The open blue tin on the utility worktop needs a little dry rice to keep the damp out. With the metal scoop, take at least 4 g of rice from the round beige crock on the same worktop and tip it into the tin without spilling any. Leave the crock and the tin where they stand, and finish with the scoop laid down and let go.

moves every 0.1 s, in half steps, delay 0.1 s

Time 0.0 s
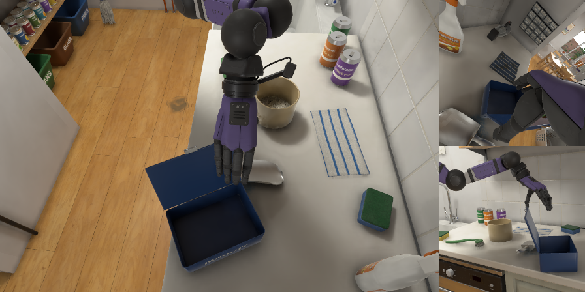C558 R510621319500600500491500400093t515490622i521603619m504605623r487605619l472601598e483588409

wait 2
Ri501500500r500493502l500498501
Ri502500500m501500500r500464501l501481507
Rm502500500r501442485l504457503
Rm502500500r503441464l509441481
Ri501500500r504464462l509454467
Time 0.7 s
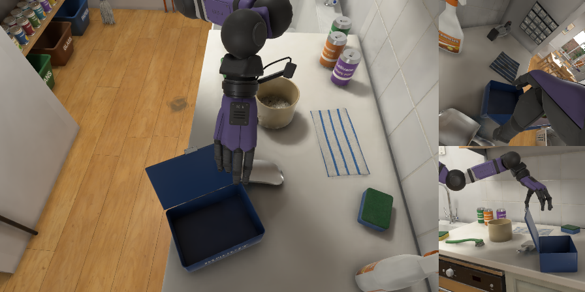C558 R510621319500600500491500400093t515490622i523603619m505605623r487568620l473580605e484588409

Rr503486474l506477471
Rr501496489l503494489
Rt500501500m500499500r500499494l502498495
R503500497501502496500t500509500i500492502m500491500l501499497
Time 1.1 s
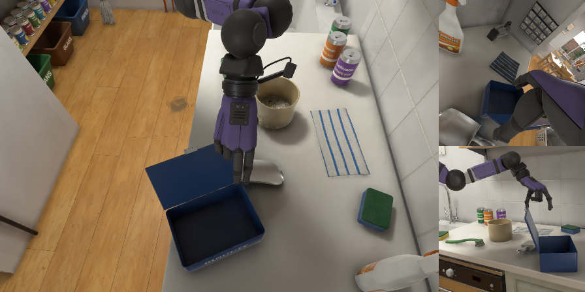C558 R510621319500600500491500400093t515490622i524603619m506605623r491532581l481533574e484588409

R510498492503504491500t500512500i500490503m500488500
R517494488506508481500t500511500m500488500
R525490486508510474500t500511500i500491502m500488500
R527484498503508470500t500511500i500490501m500488500
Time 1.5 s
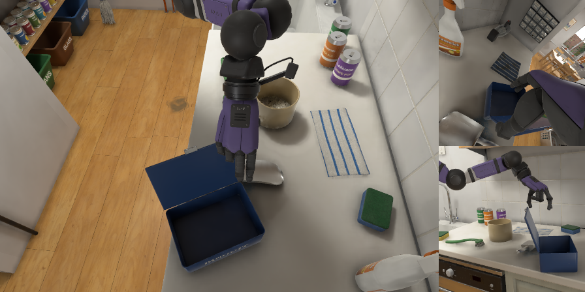C558 R512620317507600502488503401078t515501622i524594622m506593623r491532578l481532571e483587408

R529474518493502466500t500510500i500489501m500495500
R530470547484492470500i500495500m500495500
R531470570476482478500t500499500i500501500m500499500
R531480589476478485500t500499500i500498500m500495499r500499499l501500499
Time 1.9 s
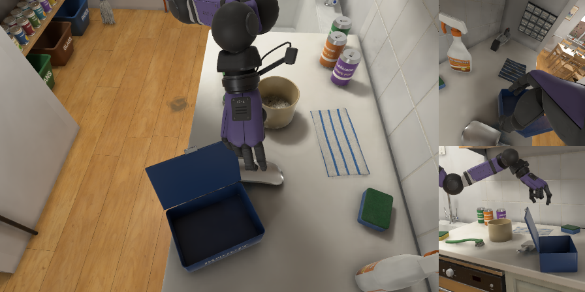C558 R519615320528596499488502401055t515513622i524583623m506583623r491532578l481532571e479595412

R529496602479478488500m500499500r500499500l501500500
R523520604482482491500t500503500i500498500m500497500l501500500
R516544602485488492500t501513498i499495500m500494499r500499497l501500498
R501568586489494493500t500504500i500499500m500499500r500500499l501500500
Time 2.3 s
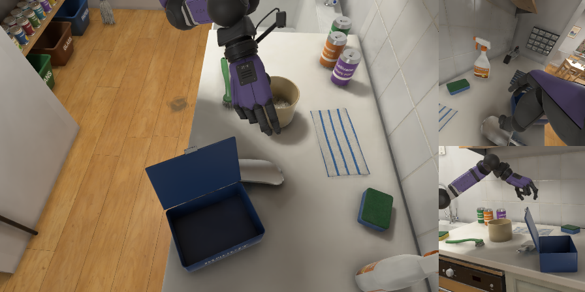C558 R526614339538592489502487401053t515513622i524581623m506580623r491531578l481532570e472611430

R483586564492500494500t500498500i500501500m500503500r500501500
R465596535494506494500
R455598510496508493500i500501500
R444590483499510492500
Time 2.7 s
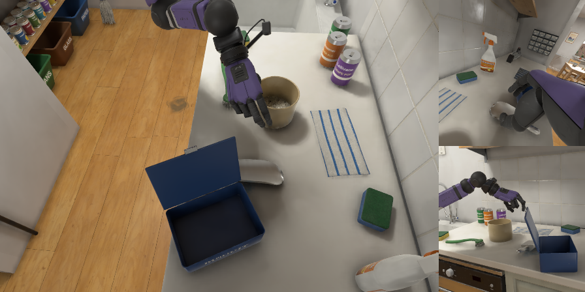C558 R523631353541590483502481402050t515516622i524581623m506580623r491532578l482532570e455622449

R436576458502510493500
R430556439504510494500
R430540432508510498500
R443530441508508498500
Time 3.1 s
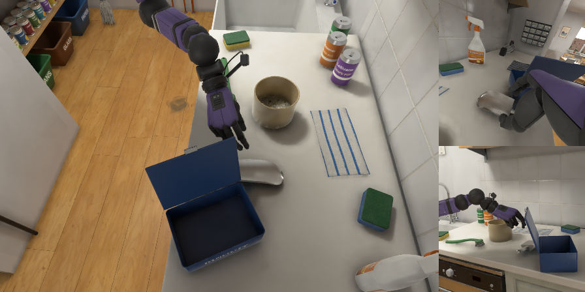C558 R510647346544588481494482402051t515515622i524581623m506581623r491532578l482532570e446625453

R464534459506504498500
R481542481
R494544494
R498534501
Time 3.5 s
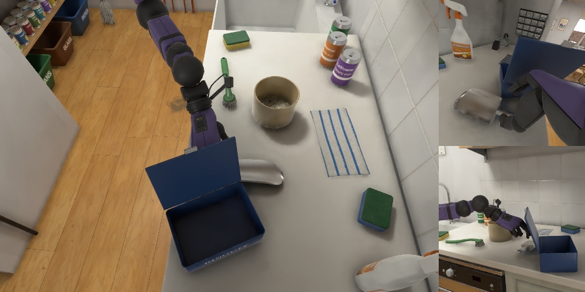C558 R502655337544588483490486401051t515515622i524581623m506581623r491532578l482532570e445624449

R500516500
hold
hold
R500502500t500501500i500501500
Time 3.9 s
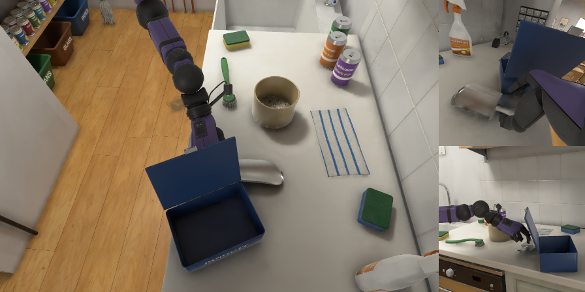C558 R501659336544588483490486401051t515515622i524581623m506581623r491532578l482532570e445624449

R501514497t500509500i500493500m500491500
R501526496501496502500t500510500i500490500m500489500
R501532496i500491500m500495500
R501534496500496500500t500497500i500497500
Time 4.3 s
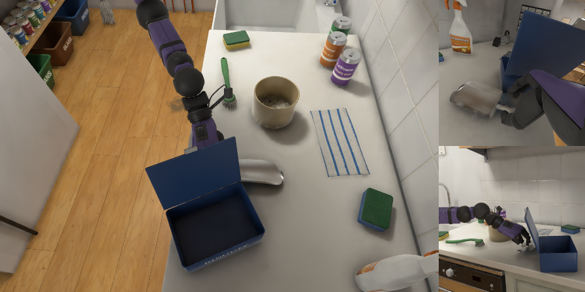C558 R501663336544588484492486401035t515523622i524573623m506572623r491532578l482532570e445624449

R501532497t500502499i500495499m500496499r500499499l501500500
R499526498t500501500i500498500m500497500r500499500l500501501
R500514500t500504499i500497500m500499500r500500499l500501500
Rt501512497i499494499m500496499r500499496l501500497
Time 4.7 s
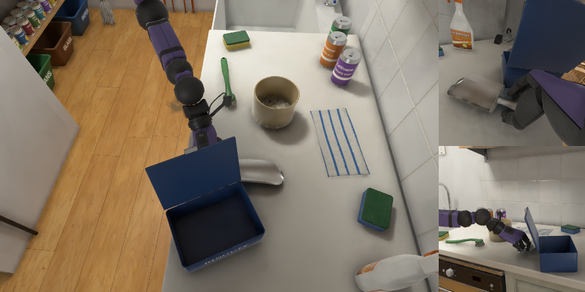C558 R502669335544588484493486401031t515524622i524569623m506570622r491531578l482532570e445624448

R500500500t500502500i500499500m500499500r500500499l501500500
Rt499498501i500503500m500501500r500500501
Rt499499502i501499501m500499501
R498502501t500502501i500496500m500497501
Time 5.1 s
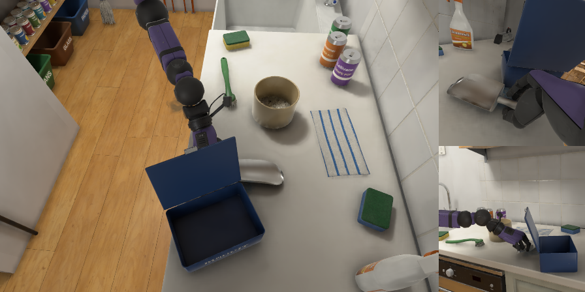C558 R502669335544588484493486401027t515527621i523568623m506569622r491531578l482532570e445624448

Rt500504500i500494499
R498502501t500505500i500494499m500495500
Rt500505500m500495500
Rt500504500i500498500m500495500
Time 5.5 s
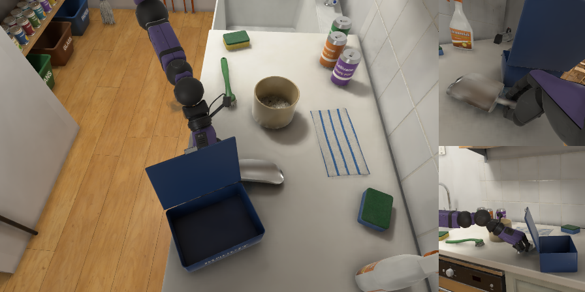C558 R501669335544588484493486401016t515532622i524561622m506564623r491531578l482532570e445624448

Rt500499500i500503501m500495500
Rt500504499i499501500m500498499
Rt501512495i499496499m500495497r500499497l501500498
Rt502520492i499491498m500492496r500499496l501499496
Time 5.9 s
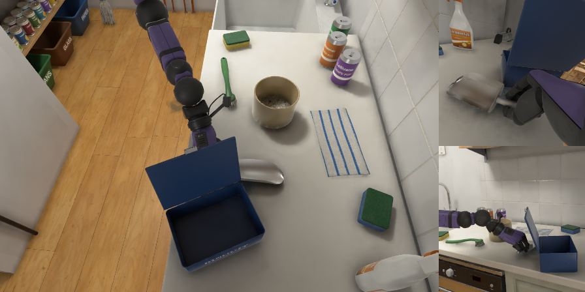C558 R501669336544588484493486401014t515533622i523562623m506561623r491531578l482532570e445624448

Rt502520492i499491498m500489495r500499496l502499496
Ri498490497r500499496l502500496
Rm499488495r500499496l502500496
R500496500r500499496l501499496
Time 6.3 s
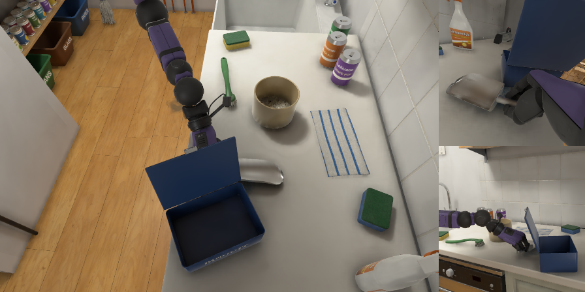C558 R501669336544588484493486401011t516535621i523561623m507561623r492530574l483531564e445624448

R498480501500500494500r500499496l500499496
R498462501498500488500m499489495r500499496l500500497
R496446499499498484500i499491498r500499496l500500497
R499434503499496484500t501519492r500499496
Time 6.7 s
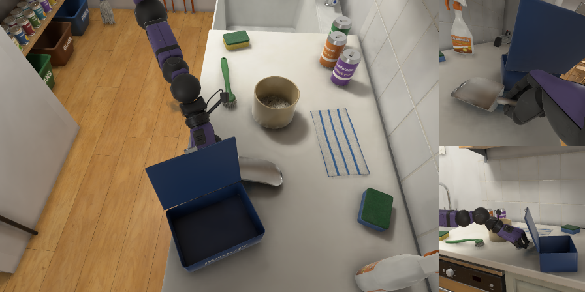C558 R501664336549586484492486401010t516535621i523560622m506561623r492529569l483531559e444624449

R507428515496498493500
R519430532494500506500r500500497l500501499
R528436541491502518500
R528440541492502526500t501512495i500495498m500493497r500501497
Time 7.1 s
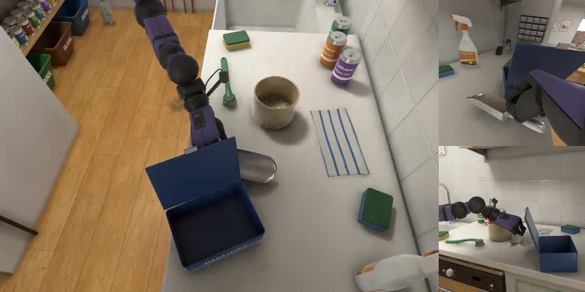C558 R503649340550584481493483402000t516546617i522555621m506553620r492528566l483531557e443625451

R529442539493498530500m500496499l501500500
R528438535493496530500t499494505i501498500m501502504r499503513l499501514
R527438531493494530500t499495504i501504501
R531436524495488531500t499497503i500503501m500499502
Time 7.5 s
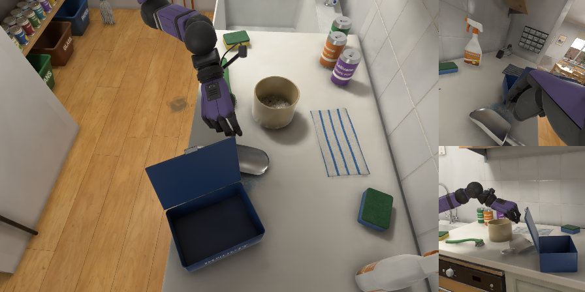C558 R508637347533591477498476403000t516544620i524555621m506554622r492530573l482531564e448624452

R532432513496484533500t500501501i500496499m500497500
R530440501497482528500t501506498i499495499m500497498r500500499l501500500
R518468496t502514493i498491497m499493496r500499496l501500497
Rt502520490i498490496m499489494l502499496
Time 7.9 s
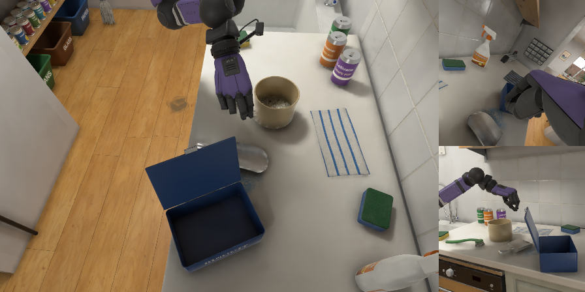C558 R514624350517595476513474404000t516544621i523554621m506553622r491531578l482532569e462619444

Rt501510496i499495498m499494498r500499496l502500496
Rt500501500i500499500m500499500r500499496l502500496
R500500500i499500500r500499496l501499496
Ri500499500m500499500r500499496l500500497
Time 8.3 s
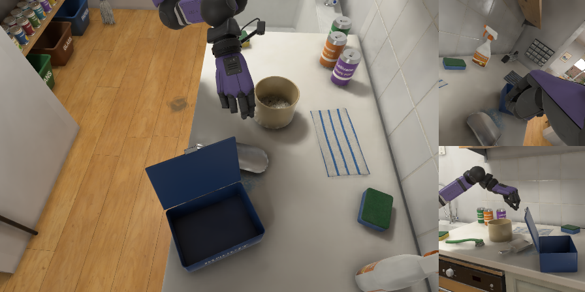C558 R514624349517596476514474404000t516545621i524554621m506552623r491530573l484531563e464618442

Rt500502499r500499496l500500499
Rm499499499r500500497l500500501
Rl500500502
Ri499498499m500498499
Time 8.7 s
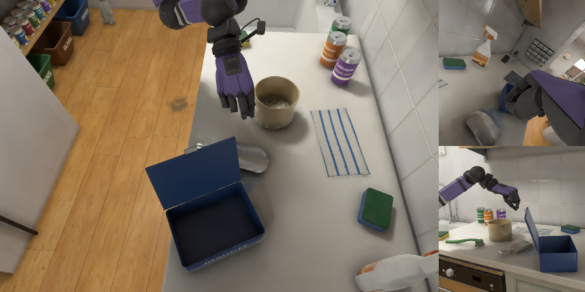C558 R514624349517596476514474404000t516544621i524554621m506552623r491529570l483531561e464618442

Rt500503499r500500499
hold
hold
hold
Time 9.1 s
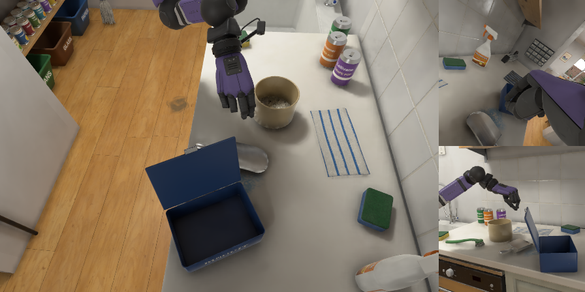C558 R514624349517596476514474404000t516544621i524554621m506552623r492529570l483531562e464618442

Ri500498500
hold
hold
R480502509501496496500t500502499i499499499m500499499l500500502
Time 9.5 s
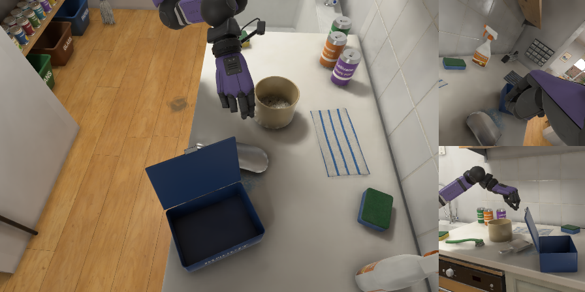C558 R514624349517596476514474404000t516544621i524554621m506552623r492529570l483531562e464618442

R459504517503494491500t499494501i501506502m500507501r500501501
R433516522506498485500t499479502i501518503m500518502r500501503l500500505
R430524519507506483500t500473501i500521502m501526501r500502505l500500505
R433546515511516484500t500477499i499521500m500519499r500501503l500500505
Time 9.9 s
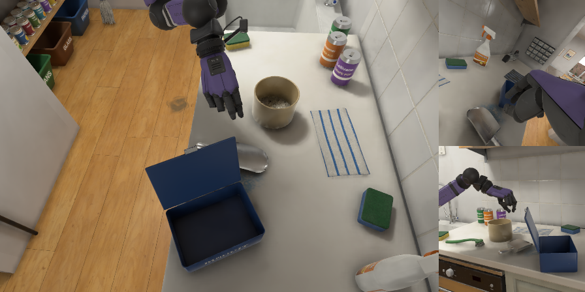C558 R505626352524595479513476404019t515532623i525566623m506564624r492530573l482531565e455622447

R456558506515524480500t500487499i499513499m500512498r500501503l500501502
R472566499518526479500l500501502
R478568497519528481500i500501499r500500502l500501502
R483562493521526481500m500501500l500501502
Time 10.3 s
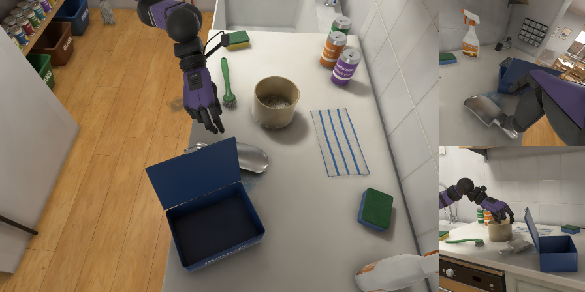C558 R496639354534593485495486401052t515514622i524582623m507581622r492532577l482531569e444625456

R486558490524524482500i500499500l500501502
R486558490522522484500
R492556490520518485500
R492554496513512489500
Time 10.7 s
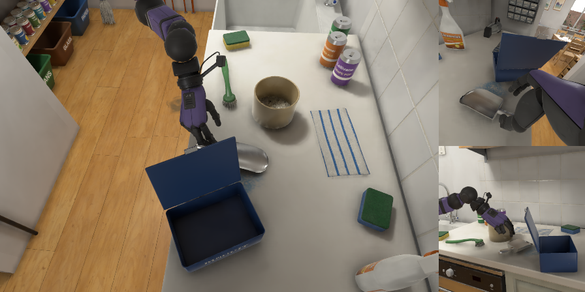C558 R494651352543590493478503403052t515514622i524581623m507581622r492531578l482532570e442625457

R495548497
R501532502
hold
hold
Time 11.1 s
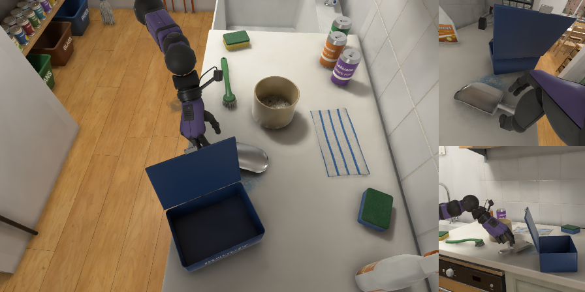C558 R493659352546589496474508404052t515514622i524581623m507581623r492531578l482532571e441626458

hold
R499508498506500498500t500502500i500497500m500498500
R499518496510500497500t500511500i500489500m500490500
R498528494512500498500t500504499i500498500m500499500r500500499l501500500
R499532498512500498500t501509498i500496499m500497499r500499496l501500498
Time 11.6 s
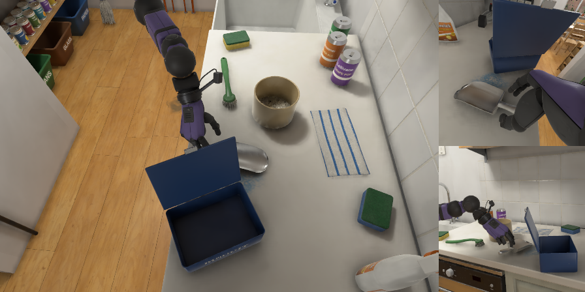C558 R493661352547588498474512404045t515517622i524577623m507578623r492531578l482532571e441625457

R500532500t500501500i500496500m500496500r500500499l500500501
R498528501t500504501i500496501m500496501l500500501
R500518500t499501501i500497501m500497501
Rt500502500i500498500
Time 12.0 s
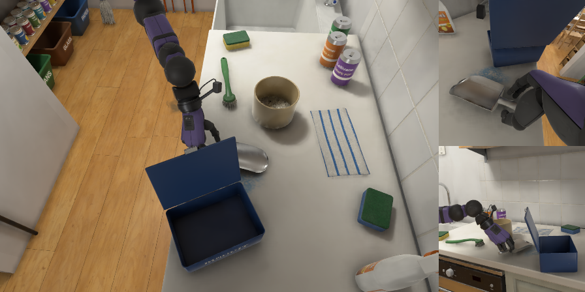C558 R493667352548588503475517405035t515523622i524572623m507573623r492531578l482532570e441625455

R500500500t500501500m500498500
Rm500498500
Rt500503500i500493500m500495500
R498502501t500505500m500494500
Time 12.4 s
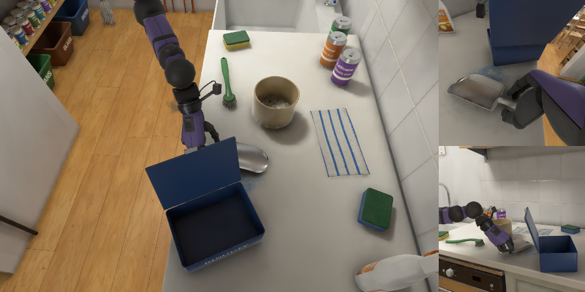C558 R493668352548588503475517405030t515525622i524569623m507570623r492531578l482532570e441625455

R496504501499502498500i500493499m500494500
Rt500504500i500494499m500494500
Rt500504500m500494500
Rt500504500m500494500
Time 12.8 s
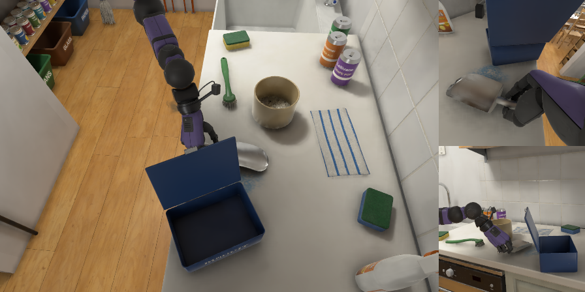C558 R492669352548588502474517405016t515530622i524560622m507562623r492531578l482532570e441625456

Rt500502500i500496499m500494500
Rt499500500i500495499m500499499
hold
Rt500507498i499500500m499495498
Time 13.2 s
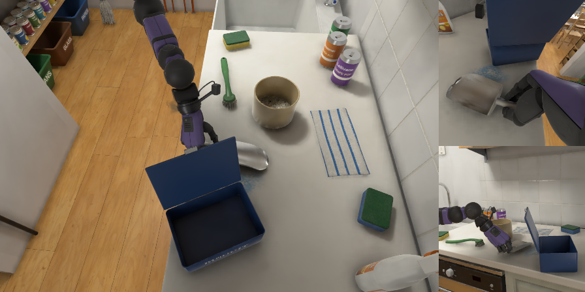C558 R492669352548588502474517405014t515529623i524556622m507560623r492531578l482532570e441625456

Rt502516495i499497499m499491497r500499497l501500498
Rt503522492i498494498m499488496r500499496l502499496
Ri499493498r500499496
Rt502515495i499495498m500491496l501500498
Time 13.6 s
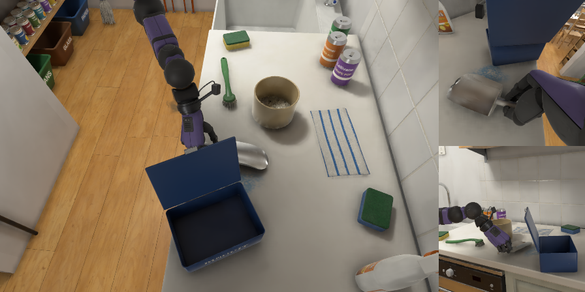C558 R492669352548587502474517405010t515533622i523556621m506559624r492531575l483531567e441625456

Rt500504499i500499500m500497499r500500501l500501501
Rt499498500i500502500m500501499r500501502l499501502
Rt499497500i500503501m499502500
Rt500497500i500504501m500503500r500500501l500500502
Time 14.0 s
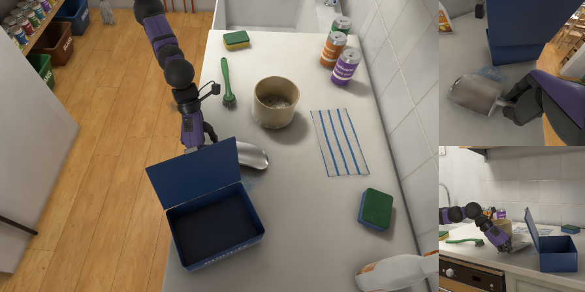C558 R492669352548587502474517405013t515530622i524557622m506560624r492531576l482532568e441625456

Rt500496500i500504501m500504500
Rt500492499i500513501m500511499r500500501
Rt500495500i500513501m500509499l500501501
Rt500498500i500509500l500501502
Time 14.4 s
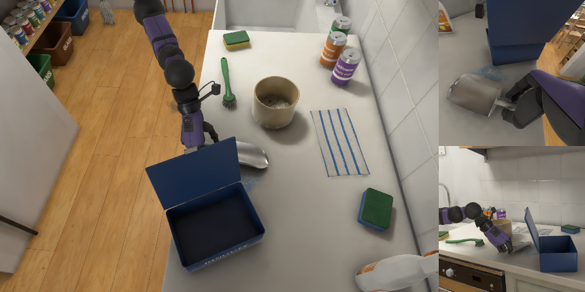C558 R492669352548588503474517405028t515524622i524567623m506568623r492531577l482531569e441625456

Rr499500501
Rt500501500i500500499
hold
Ri500499500
hold
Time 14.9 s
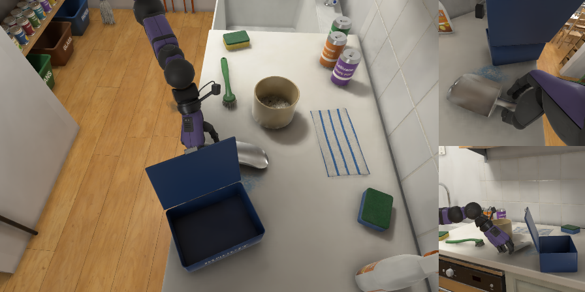C558 R492669352548588502474517405032t515524622i524571623m506571623r491531578l481532571e441625456

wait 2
R501500502
R501500504494500502500
R501500504489498504500
R501502508483496506500
R500502506479496507500
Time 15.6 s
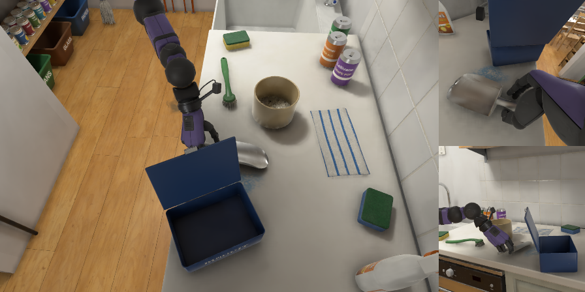C558 R493669352547588499474513404032t515524622i524571623m506571623r491531578l481532571e440626458

R501504508479496507500
R502502506478496505500
R502502506480498504500
R502502506484498503500
